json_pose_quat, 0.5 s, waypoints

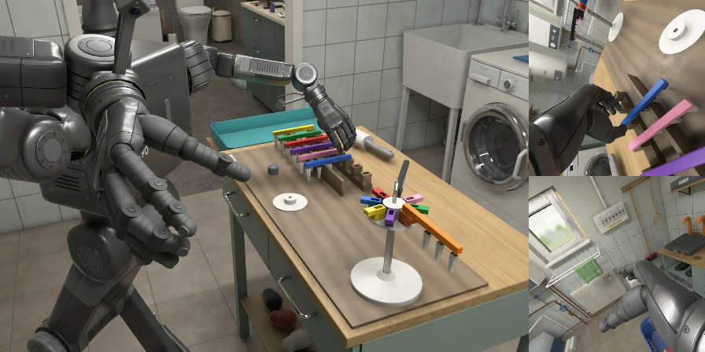R 419 -375 508, 91 4 -42, 8 -99 8, 96, tips 15 -12 123, 21 106 124, 4 106 125, -13 107 122, -28 104 102. L 248 605 105, 31 27 -91, -67 74 -1, 28, tips 15 -25 124, 21 -68 126, 4 -68 126, -12 -69 122, -28 -71 109. Base. Camera 617 -690 724, -38 80 -47, 91 41 -3
{"right": {"position": [0.419, -0.375, 0.508], "rotation": [0.011, 0.840, 0.055, 0.540], "gripper": 0.096, "thumb": [0.015, -0.012, 0.123], "index": [0.021, 0.106, 0.124], "middle": [0.004, 0.106, 0.125], "ring": [-0.013, 0.107, 0.122], "little": [-0.028, 0.104, 0.102]}, "left": {"position": [0.248, 0.605, 0.105], "rotation": [0.197, -0.354, 0.911, 0.070], "gripper": 0.028, "thumb": [0.015, -0.025, 0.124], "index": [0.021, -0.068, 0.126], "middle": [0.004, -0.068, 0.126], "ring": [-0.012, -0.069, 0.122], "little": [-0.028, -0.071, 0.109]}, "base": [0.000, 0.000, 0.000]}

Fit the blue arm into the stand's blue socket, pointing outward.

{"right": {"position": [0.419, -0.376, 0.508]}, "left": {"position": [0.248, 0.605, 0.096], "rotation": [0.196, -0.354, 0.912, 0.073], "gripper": 0.023, "thumb": [0.015, -0.029, 0.124], "index": [0.021, -0.064, 0.126], "middle": [0.004, -0.064, 0.126], "ring": [-0.012, -0.065, 0.122], "little": [-0.028, -0.067, 0.109]}}
